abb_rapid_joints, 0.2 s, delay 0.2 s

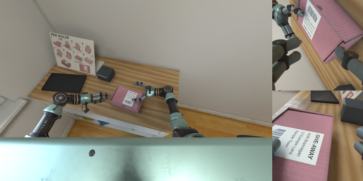R joints 11 -3 66 75 -76 -20, 500 9 101, 17 95 -25, 98 -13 15, 110, tips 0 -64 145, 12 63 146, -12 63 147. L joints -16 37 108 -92 64 96, 413 208 157, 29 -78 -56, -1 58 -81, 50, tips 0 34 146, 12 -33 147, -12 -33 147. Torso joints 824. Base. Head 0 60. Camera 122 1 769, 50 0 -86, 0 -100 0
T_ROB_R: MoveAbsJ [10.7,-2.7,65.7,75.5,-76.1,-19.7], vmax, fine, tool0;
T_ROB_R: g_MoveTo 110.5;
T_ROB_R: Set_thumb [0.0,-64.4,145.3];
T_ROB_R: Set_index [11.5,63.0,146.3];
T_ROB_R: Set_middle [-11.5,63.3,146.6];
T_ROB_L: MoveAbsJ [-15.8,37.3,108.1,-92.0,63.5,96.3], vmax, fine, tool0;
T_ROB_L: g_MoveTo 50.0;
T_ROB_L: Set_thumb [0.0,34.3,145.6];
T_ROB_L: Set_index [11.5,-32.9,146.8];
T_ROB_L: Set_middle [-11.5,-32.7,147.0];
Set_torso [824.2];
Set_base [0.0,0.0,0.0];
Set_head [0.0,59.7];

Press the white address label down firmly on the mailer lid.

T_ROB_R: MoveAbsJ [6.5,-3.9,68.9,74.6,-75.5,-21.1], vmax, fine, tool0;
T_ROB_R: g_MoveTo 110.6;
T_ROB_R: Set_thumb [0.0,-64.8,145.2];
T_ROB_R: Set_index [11.5,63.1,146.2];
T_ROB_R: Set_middle [-11.5,62.5,146.2];
T_ROB_L: MoveAbsJ [-15.7,37.1,107.9,-92.2,63.7,96.2], vmax, fine, tool0;
T_ROB_L: g_MoveTo 49.9;
T_ROB_L: Set_thumb [0.0,34.4,145.6];
T_ROB_L: Set_index [11.5,-33.0,146.8];
T_ROB_L: Set_middle [-11.5,-32.8,146.9];
Set_base [0.0,0.1,0.0];
